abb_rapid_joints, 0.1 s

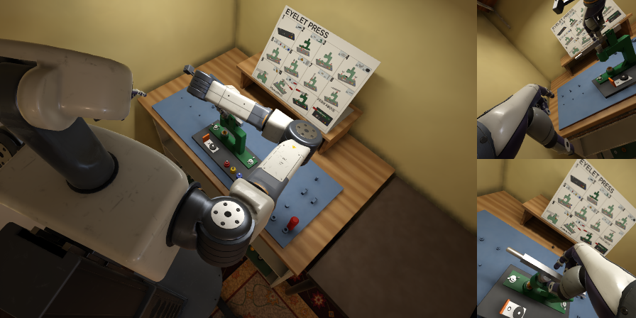R joints 73 16 -83 101 36 -105 105, 554 -13 225, 5 3 -100, 89 -46 3, 15, tips 15 26 124, 15 68 126, 7 43 69, -10 41 61, -22 40 56. L joints -30 52 21 138 50 -48 9, 420 300 221, 32 -12 -94, -88 32 -34, 71, tips 15 12 123, 15 -105 123, 6 -44 74, -10 -41 66, -22 -40 59. Torso joints 744. Base. Camera -52 -281 961, 49 16 -86, 39 -92 5
T_ROB_R: MoveAbsJ [73.0,15.8,-82.7,101.1,36.0,-105.0,104.8], vmax, fine, tool0;
T_ROB_R: g_MoveTo 14.9;
T_ROB_R: Set_thumb [14.6,25.9,124.3];
T_ROB_R: Set_index [14.8,68.4,125.7];
T_ROB_R: Set_middle [6.7,43.3,69.0];
T_ROB_R: Set_ring [-10.3,40.9,60.9];
T_ROB_R: Set_little [-21.8,39.6,55.5];
T_ROB_L: MoveAbsJ [-30.0,52.4,21.0,138.1,49.8,-47.9,9.4], vmax, fine, tool0;
T_ROB_L: g_MoveTo 71.3;
T_ROB_L: Set_thumb [14.8,11.9,122.7];
T_ROB_L: Set_index [14.7,-105.2,123.4];
T_ROB_L: Set_middle [6.4,-43.6,74.0];
T_ROB_L: Set_ring [-10.0,-40.6,66.4];
T_ROB_L: Set_little [-21.6,-39.6,59.2];
Set_torso [744.5];
Set_base [0.0,0.0,0.0];

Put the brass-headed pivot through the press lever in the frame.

T_ROB_R: MoveAbsJ [73.1,15.8,-82.5,101.2,36.2,-105.2,104.7], vmax, fine, tool0;
T_ROB_R: g_MoveTo 14.3;
T_ROB_R: Set_thumb [14.8,25.6,124.5];
T_ROB_R: Set_index [14.8,68.0,125.6];
T_ROB_R: Set_middle [6.7,42.6,72.6];
T_ROB_R: Set_ring [-10.3,40.7,62.8];
T_ROB_R: Set_little [-21.4,39.4,57.3];
T_ROB_L: g_MoveTo 71.4;
T_ROB_L: Set_index [14.6,-105.2,123.4];
T_ROB_L: Set_middle [6.4,-43.6,73.9];
T_ROB_L: Set_ring [-10.0,-40.6,66.6];
T_ROB_L: Set_little [-21.5,-39.6,59.2];
